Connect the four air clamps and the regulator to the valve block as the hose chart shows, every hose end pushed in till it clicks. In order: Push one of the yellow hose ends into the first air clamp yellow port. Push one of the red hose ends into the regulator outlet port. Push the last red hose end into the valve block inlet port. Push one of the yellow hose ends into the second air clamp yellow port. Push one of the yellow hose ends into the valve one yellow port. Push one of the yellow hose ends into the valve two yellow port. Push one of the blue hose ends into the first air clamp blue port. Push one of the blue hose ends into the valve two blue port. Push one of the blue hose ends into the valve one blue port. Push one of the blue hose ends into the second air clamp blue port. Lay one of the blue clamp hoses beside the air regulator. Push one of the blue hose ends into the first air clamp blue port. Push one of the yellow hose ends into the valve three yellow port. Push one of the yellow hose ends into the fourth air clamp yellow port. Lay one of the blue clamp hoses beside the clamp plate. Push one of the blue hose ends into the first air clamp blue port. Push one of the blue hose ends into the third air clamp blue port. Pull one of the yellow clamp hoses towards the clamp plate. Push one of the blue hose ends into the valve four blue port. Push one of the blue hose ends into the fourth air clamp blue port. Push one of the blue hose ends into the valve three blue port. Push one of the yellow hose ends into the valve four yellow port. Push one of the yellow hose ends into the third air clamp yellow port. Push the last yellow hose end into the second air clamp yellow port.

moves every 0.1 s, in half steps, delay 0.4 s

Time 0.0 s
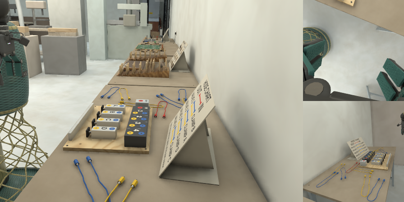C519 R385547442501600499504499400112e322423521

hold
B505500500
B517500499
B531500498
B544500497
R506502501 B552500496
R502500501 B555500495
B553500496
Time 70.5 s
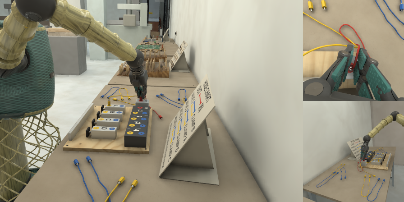C519 R492592561513587547596501472012e412487454

hold
R499504502
R499514502
R500518500
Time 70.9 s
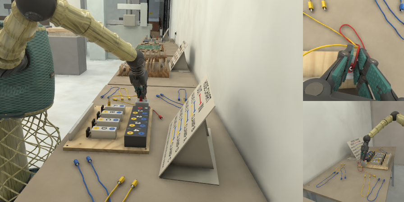C519 R492592561513587547596500472012e412487454

hold
R500510500
R500504500502500501513
R499502502
hold
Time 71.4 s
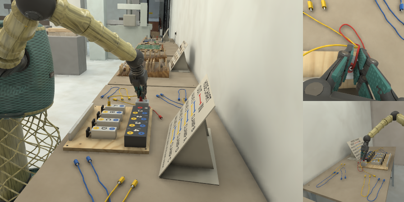C519 R491592561514587547596500472012e412487454

hold
R498498499500500500505
R498484492
R496466484
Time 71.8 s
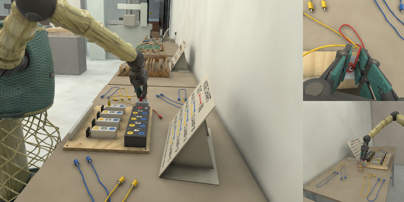C519 R492592561513587548596501472025e412487454

R494442471497498501500
R500422462492494502500
R527404472479484504500
R557398488466472505500e529456564
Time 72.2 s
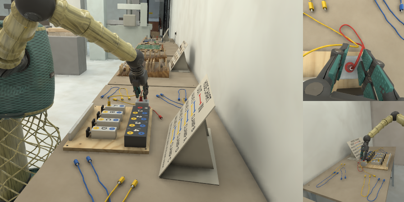C519 R491591560513587548596501472030e411487453

R588414502459460505500
R606444506457452504500
R615486504464452501500
R609524501471454498500
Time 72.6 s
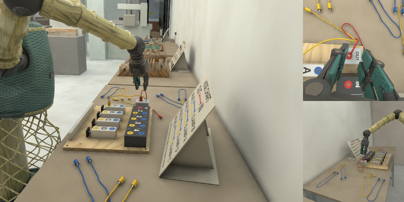C519 R493575553510590542597500477030e405482452

R581560498479466496500e569540568
R549582500489480495500e549544535
R523592500495488497500e536544515
R512594500
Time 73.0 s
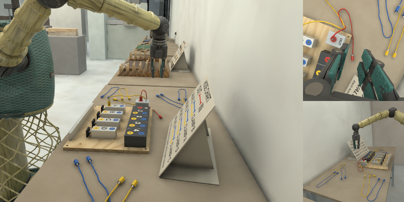C519 R514563553498599517600500510030e421477474

R509596501499496497500
R505590499499496497524
R489576487
R472558473500498500500e495520469
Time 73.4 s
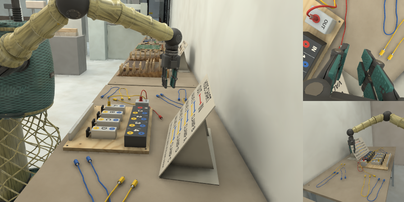C519 R526578553497600507596501528030e433486484

R457536460500498500500
R450520455
R458508465
R473504479
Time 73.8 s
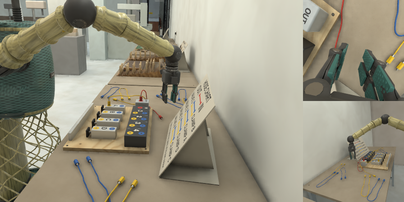C519 R527597552498600506595500530044e437493484

R489504491
hold
hold
R499498502
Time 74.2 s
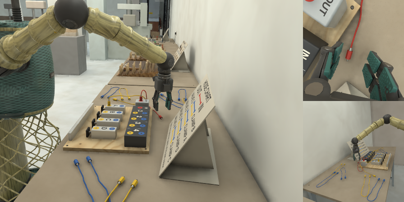C519 R517603543498600506595500531054e431493474

hold
hold
R498500511
R496498521500498500500
R493498526
